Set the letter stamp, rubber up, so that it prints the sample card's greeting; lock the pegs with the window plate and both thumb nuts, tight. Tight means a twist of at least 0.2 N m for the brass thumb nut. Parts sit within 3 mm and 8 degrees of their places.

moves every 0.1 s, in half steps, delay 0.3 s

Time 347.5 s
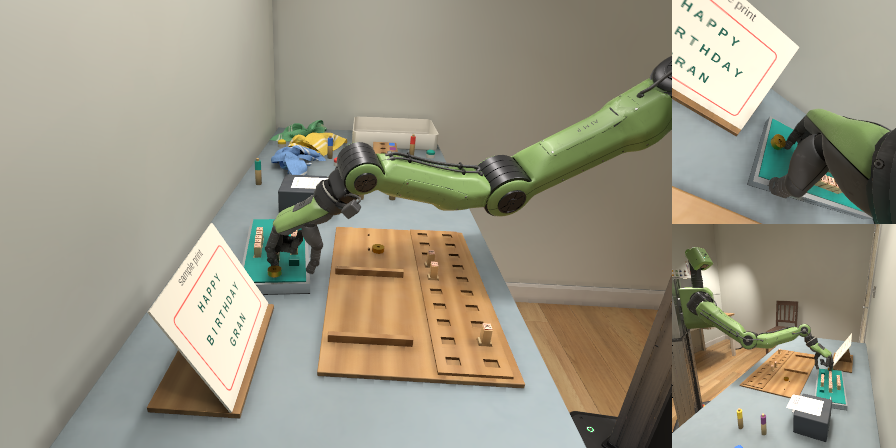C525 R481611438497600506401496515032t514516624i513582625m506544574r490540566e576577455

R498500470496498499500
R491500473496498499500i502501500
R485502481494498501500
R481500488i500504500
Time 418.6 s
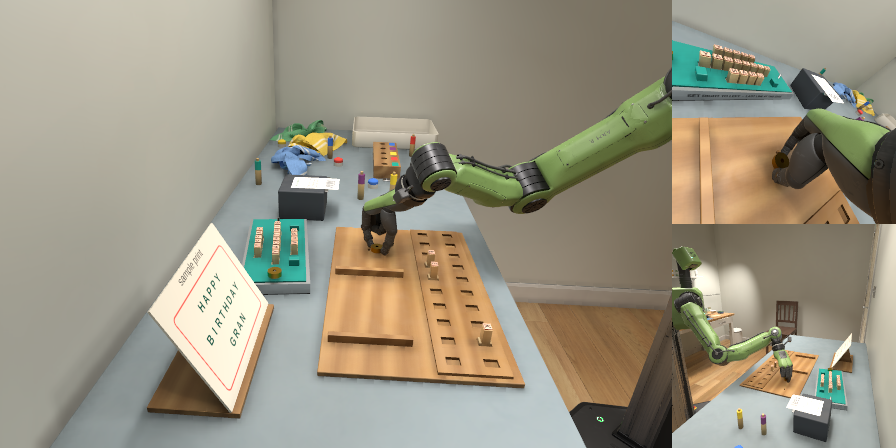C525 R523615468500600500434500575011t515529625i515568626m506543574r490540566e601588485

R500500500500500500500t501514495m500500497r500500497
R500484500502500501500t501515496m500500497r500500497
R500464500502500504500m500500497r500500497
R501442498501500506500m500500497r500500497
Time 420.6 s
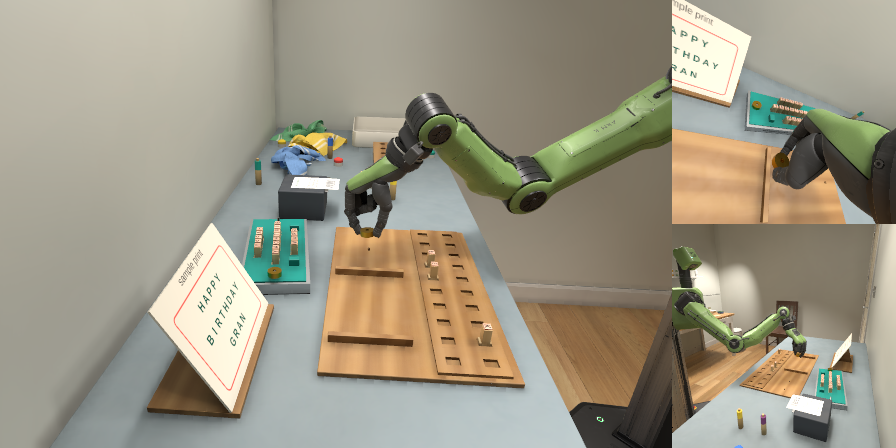C525 R514593440507600494410509543010t515530624i515565625m506544563r490542556e590579463

R494500420497470500500
R495500418497470500500
R499500416497470500500
R502498413497470500500
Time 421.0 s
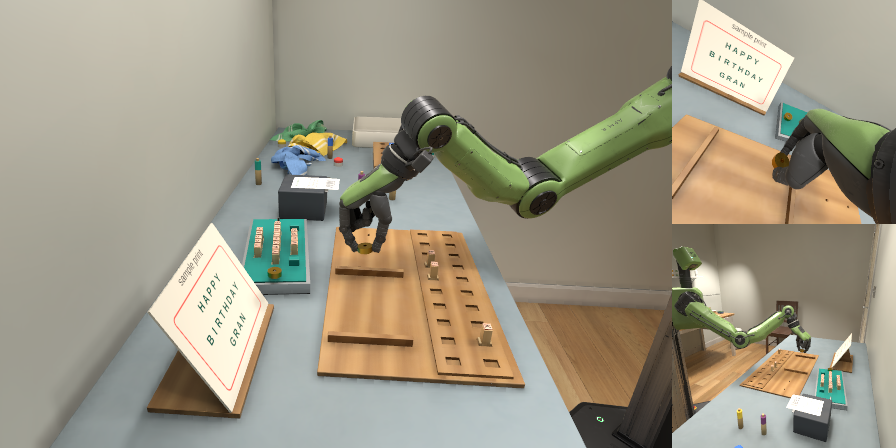C525 R512593424511599494403512523010t515530624i515565625m506544563r490542556e589576452

R503498414498470503500
R506498414498470503500
R509498413499470504500
R513500411499468504500
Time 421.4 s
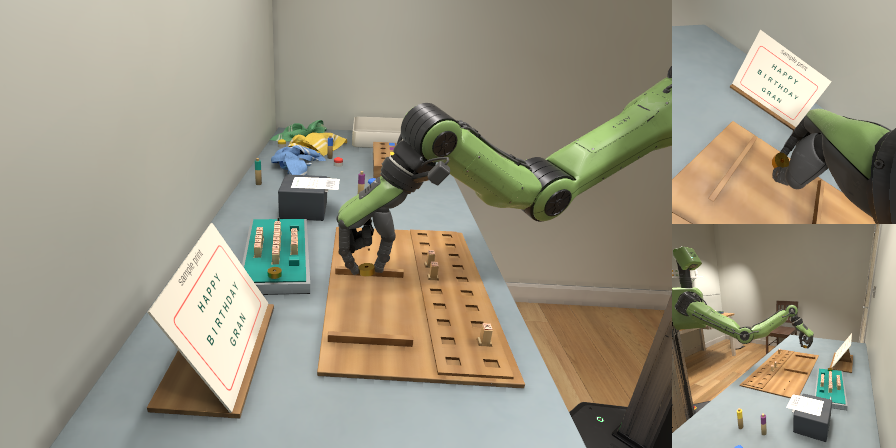C525 R512593407512599495401513501010t515530624i515565625m506544563r490542556e589573442

R514498413500468507500
R516498411500470507500
R518498411500470507500
R524500410500468507500
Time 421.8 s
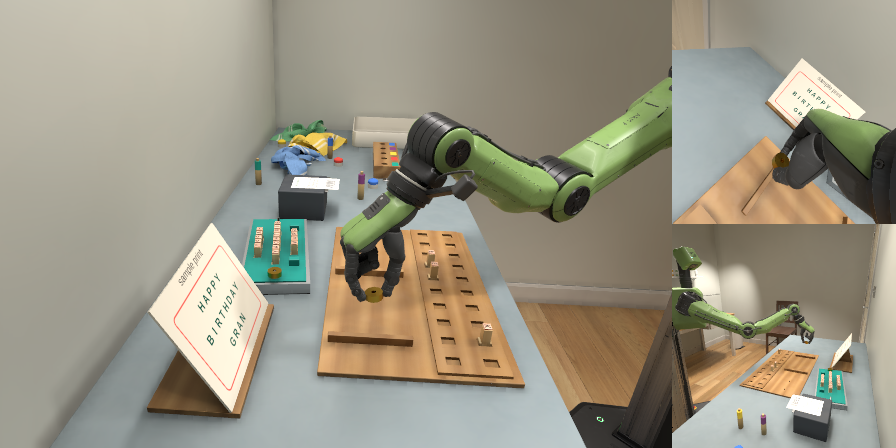C525 R513593389511599497403510478010t515530624i515565625m506544563r490542556e590568432

R526500411500468510500
R529498414500470510500
R529498419500472510500
R520498447500482507500
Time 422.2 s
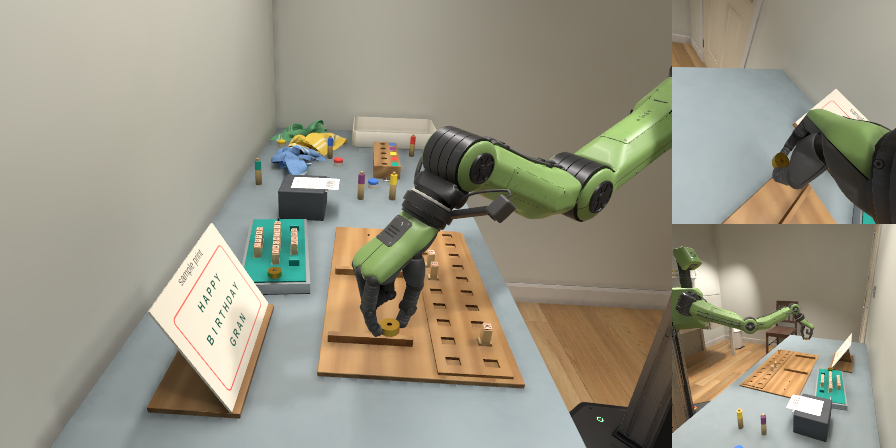C525 R517593370507600499410506457010t515530624i515565625m506544563r490542556e593564422

hold
hold
R500500500500500500500
hold
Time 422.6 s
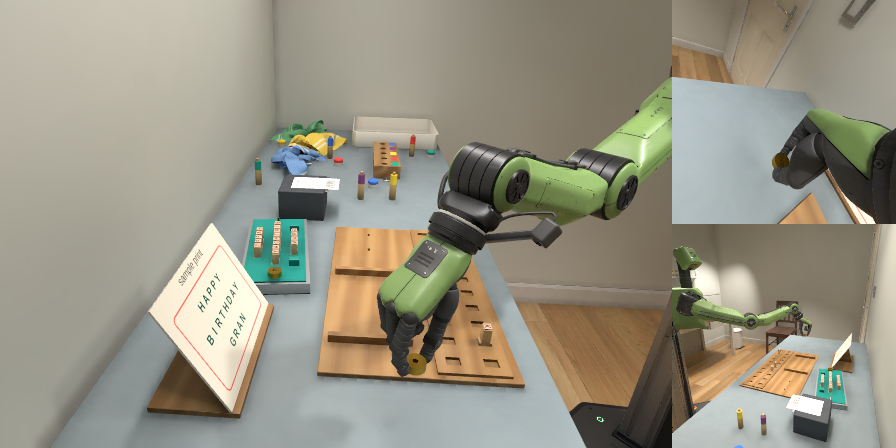C525 R522593355500600500420500440010t515530624i515565625m506544563r490542556e596560415

hold
B500500500
B502500494
B507500484
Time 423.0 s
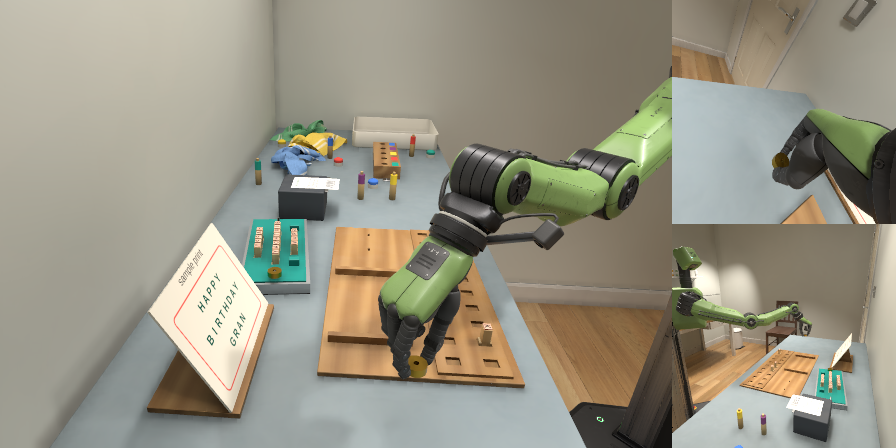C525 R522593354500600500420500440010t515530624i515565625m506544563r490542556e596560415

B512500473
R498502503 B517500465
B521499457
B525499448
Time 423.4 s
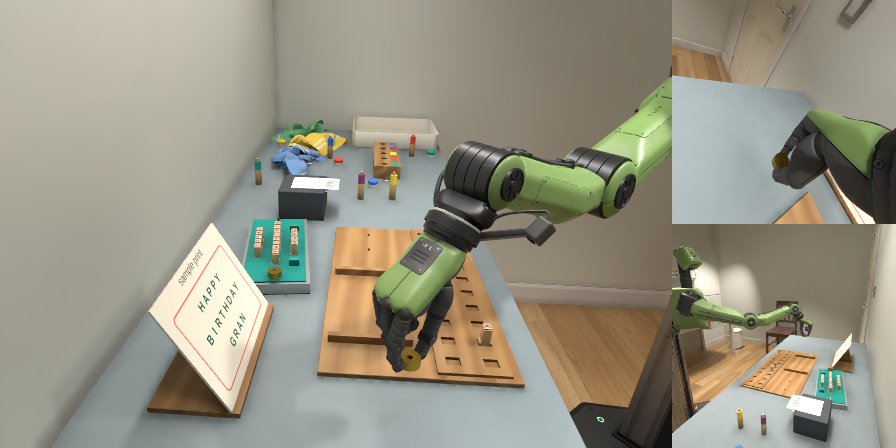C525 R519593359500600500419500442010t515530624i515565625m506544563r490542556e594560417

B528499442
R499500502 B531499436
B533499430
R499500502 B534499427
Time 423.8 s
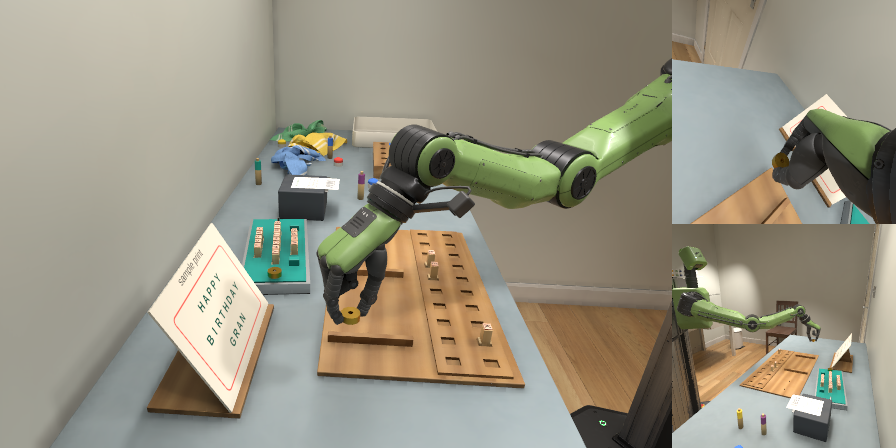C525 R501593382500600500411500455010t515530624i515565625m506544563r490542556e585560428

B534498425
B534498424
B533499426
B531499431
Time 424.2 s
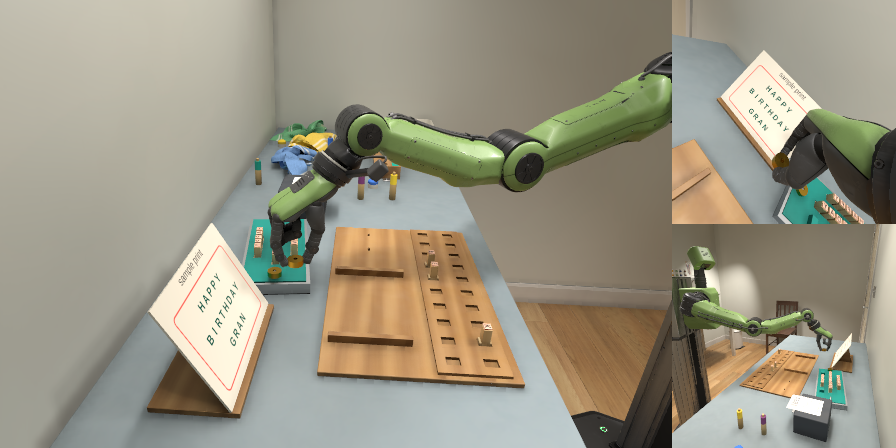C525 R481593419500600500403500475010t515530624i515565625m506544563r490542556e573560446

B528499436
B524499442
B520500452
R501498498 B516500461
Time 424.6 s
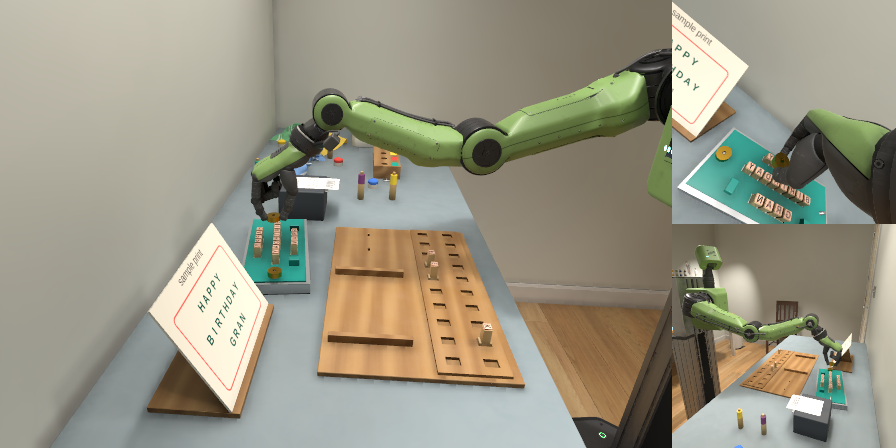C525 R470593460500600500400500497010t515530624i515565625m506544563r490542556e565560467

B512500471
B507500481
R501498498
R501498496
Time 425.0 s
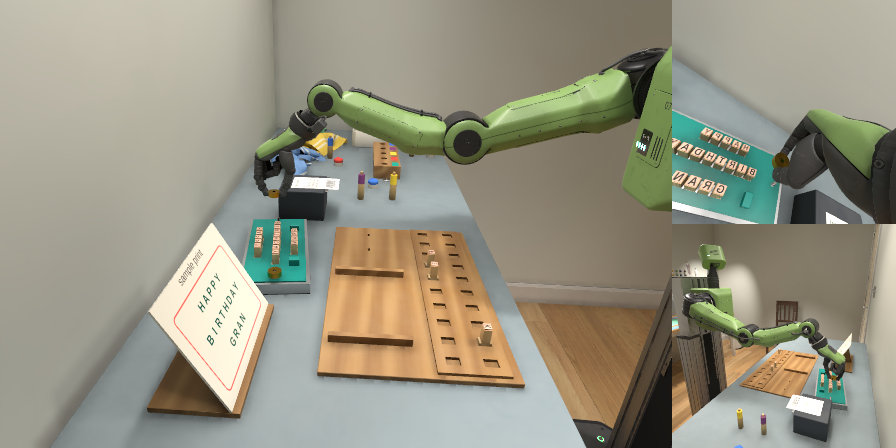C525 R467593489500600500401500511010t515530624i515565625m506544563r490542556e563560481

hold
hold
hold
hold
